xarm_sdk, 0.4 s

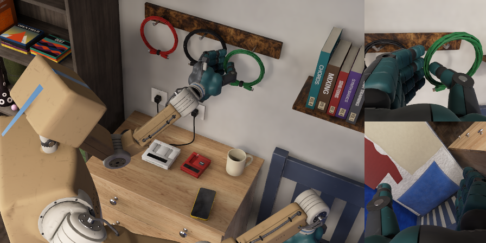R 662 -242 258, 0 0 -100, 0 100 0, 156, tips 0 -96 181, 43 93 184, 14 93 184, -14 93 184, -43 93 184. L 663 411 542, 77 64 -1, 64 -77 1, 8, tips 0 22 180, 43 -12 183, 14 -12 183, -14 -12 183, -43 -11 183. Camera 44 -884 1542, 25 70 -67, 95 -31 4
right.set_servo_cartesian([662.0, -242.2, 257.5, -179.9, -0.1, -180.0])
right.set_gripper_position(850)
right.move_thumb(0.0, -95.8, 180.6)
right.move_index(42.7, 92.9, 183.7)
right.move_middle(14.2, 92.9, 183.7)
right.move_ring(-14.2, 92.9, 183.7)
right.move_little(-42.7, 92.9, 183.7)
left.set_servo_cartesian([662.5, 410.6, 542.4, 122.7, -89.3, 96.8])
left.set_gripper_position(44)
left.move_thumb(0.0, 22.4, 179.8)
left.move_index(42.7, -11.5, 183.3)
left.move_middle(14.2, -11.6, 183.3)
left.move_ring(-14.2, -11.6, 183.3)
left.move_little(-42.7, -11.5, 183.2)

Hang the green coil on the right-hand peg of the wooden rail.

right.set_servo_cartesian([662.4, -241.8, 257.6, -179.9, -0.1, -180.0])
left.set_servo_cartesian([694.4, 441.8, 543.5, 98.2, -88.8, 121.8])
left.set_gripper_position(0)
left.move_thumb(0.0, -3.1, 168.9)
left.move_index(42.7, -1.4, 178.9)
left.move_middle(14.2, -1.4, 178.9)
left.move_ring(-14.2, -1.4, 178.9)
left.move_little(-42.7, -1.4, 178.9)
